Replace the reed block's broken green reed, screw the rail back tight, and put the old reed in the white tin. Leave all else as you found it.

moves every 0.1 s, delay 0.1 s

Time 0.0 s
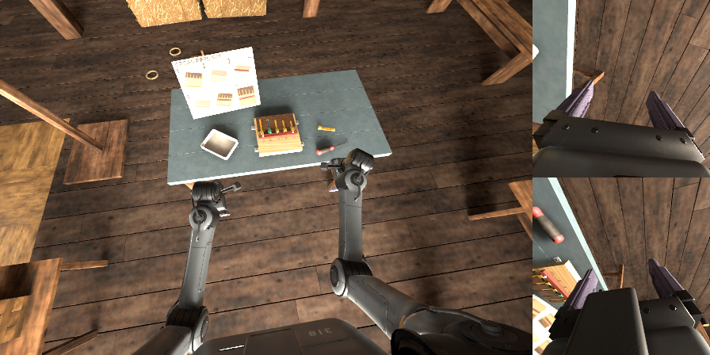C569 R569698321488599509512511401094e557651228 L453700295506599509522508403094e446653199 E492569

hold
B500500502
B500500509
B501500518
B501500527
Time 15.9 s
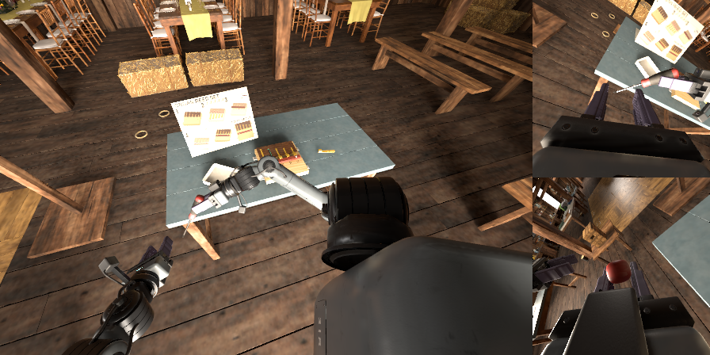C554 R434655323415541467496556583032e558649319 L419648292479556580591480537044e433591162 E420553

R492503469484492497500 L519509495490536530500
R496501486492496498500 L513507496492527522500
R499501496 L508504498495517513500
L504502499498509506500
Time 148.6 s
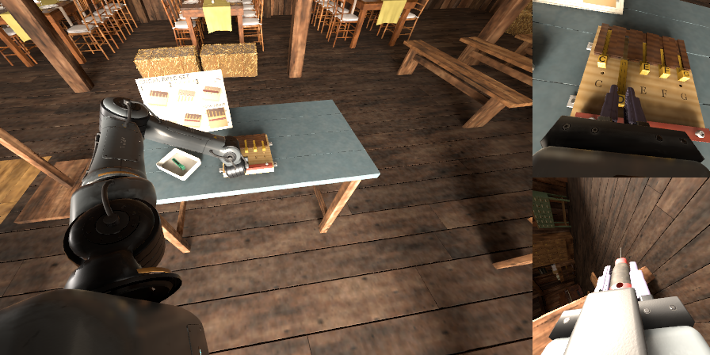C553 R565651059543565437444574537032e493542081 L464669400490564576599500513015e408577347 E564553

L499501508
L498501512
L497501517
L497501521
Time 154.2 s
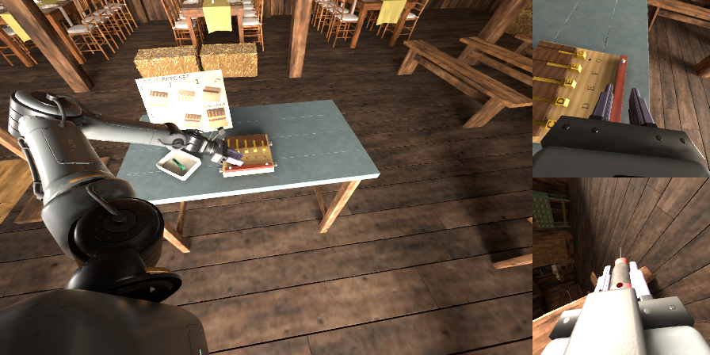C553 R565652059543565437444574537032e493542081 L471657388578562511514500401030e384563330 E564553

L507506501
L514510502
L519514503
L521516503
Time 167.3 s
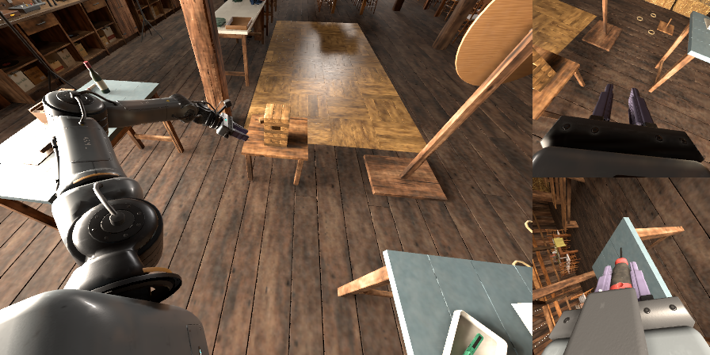C553 R565651059543565437444574537032e490542080 L476643412578561511515500401030e396567339 E564553

B500500566
B500500563
B500500559
B500500556
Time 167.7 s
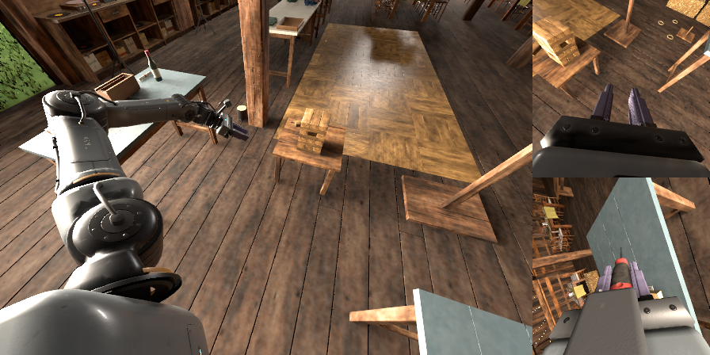C553 R565651059543565437444574537032e490542080 L476643412578561511515500401030e395567339 E564553

B500500553
B500500549
B500500544
B500500540
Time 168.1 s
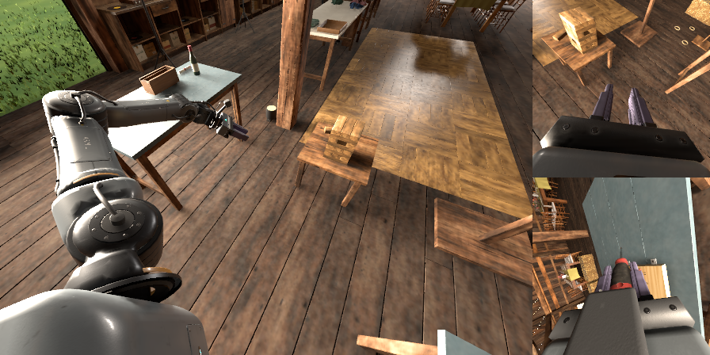C553 R565651059543565437444574537032e491542080 L476643412578561511515500401030e395567339 E564553

B500500537
B500500532
B500500528
B500500523
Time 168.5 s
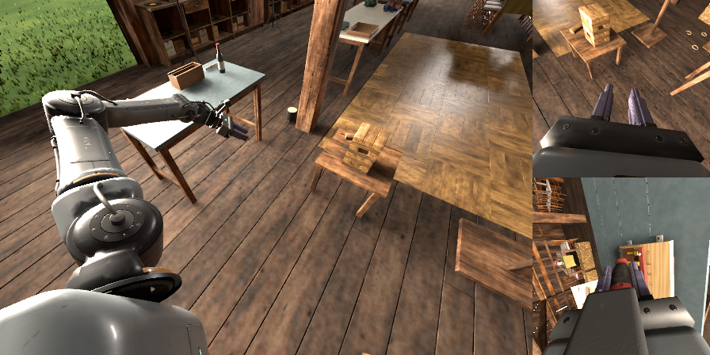C553 R565651059543565437444574537032e492542080 L476643412578561511515500401030e394567338 E564553

B500500519
B500500514
B500500509
B500500504
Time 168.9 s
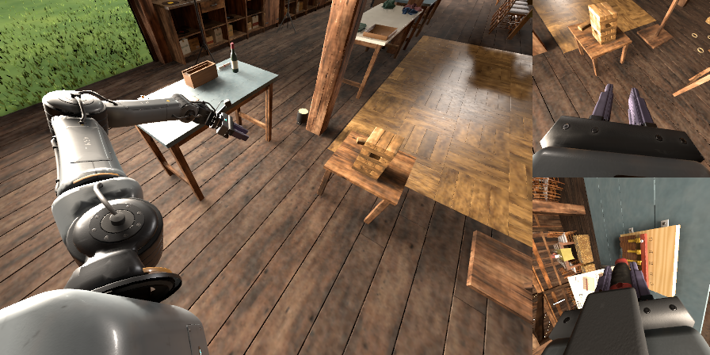C553 R565651059543565437444574537032e493542081 L476643412578561511515500401030e393567338 E564553

hold
hold
E499500
E489500
E470500
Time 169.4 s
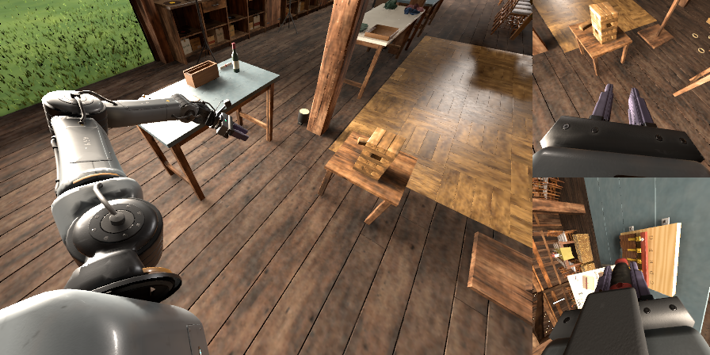C553 R566651060543565437444574537032e494542081 L475643412578561512515500401030e392567337 E564553

E446500
E422500
E398500
E377500
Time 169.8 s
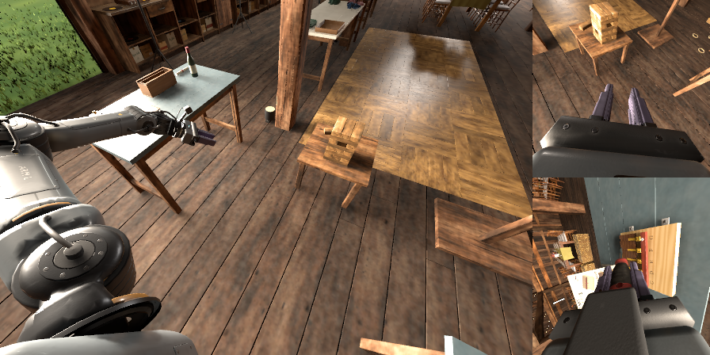C553 R605651081557565450436574522032e530542084 L431643401573561530539500408030e369567308 E550553

E358500
E343500
E332501
E325501
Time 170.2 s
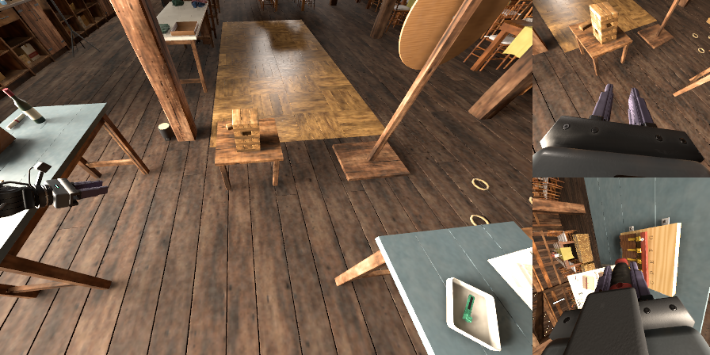C553 R670651172576565493435574480032e608542130 L342643329541561567585500448030e346567217 E514553

E322501
E324500
E331500
E341500
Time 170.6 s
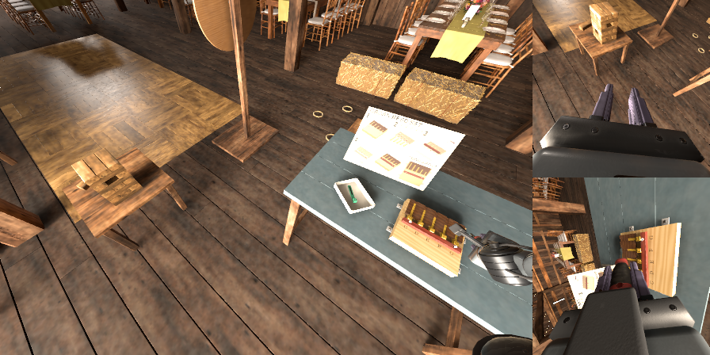C553 R659651310559565549468574441032e645542236 L316643190482561577597500523030e397567113 E469553

E356501
E374501
E395500
E418500
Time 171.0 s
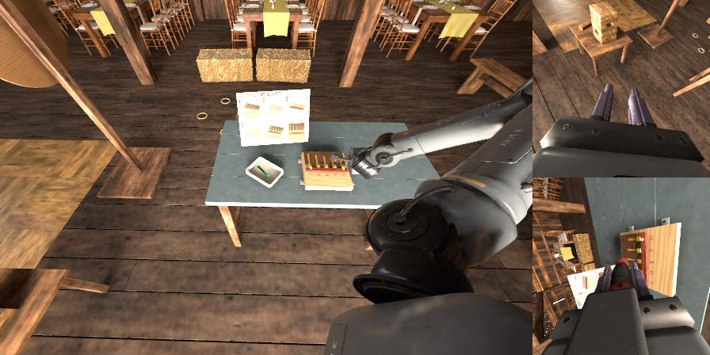C553 R580651389519565574509574433032e612541321 L372643090440561551565500576030e484567076 E433553

E444500
hold
hold
hold
